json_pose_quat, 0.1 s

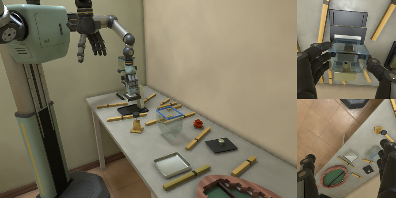R 452 -173 1302, 0 0 -100, 0 100 0, 126, tips 0 -75 145, 23 74 147, 0 74 147, -23 74 147. L 388 387 987, 0 -1 -100, -71 70 0, 65, tips 0 44 145, 23 -38 146, 0 -38 146, -23 -38 146. Base. Camera 926 -919 1441, -28 88 -38, 96 28 -4
{"right": {"position": [0.452, -0.173, 1.302], "rotation": [0.001, 0.000, -1.000, 0.000], "gripper": 0.126, "thumb": [0.000, -0.075, 0.145], "index": [0.023, 0.074, 0.147], "middle": [0.000, 0.074, 0.147], "ring": [-0.023, 0.074, 0.147]}, "left": {"position": [0.388, 0.387, 0.987], "rotation": [0.000, 0.386, -0.922, 0.003], "gripper": 0.065, "thumb": [0.000, 0.044, 0.145], "index": [0.023, -0.038, 0.146], "middle": [0.000, -0.038, 0.146], "ring": [-0.023, -0.038, 0.146]}, "base": [0.000, 0.000, 0.000]}

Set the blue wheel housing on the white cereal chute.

{"right": {"position": [0.453, -0.173, 1.302]}, "left": {"position": [0.390, 0.387, 0.984], "rotation": [-0.001, 0.388, -0.922, 0.007], "gripper": 0.050, "thumb": [0.000, 0.032, 0.144], "index": [0.023, -0.031, 0.146], "middle": [0.000, -0.033, 0.146], "ring": [-0.023, -0.031, 0.146]}}
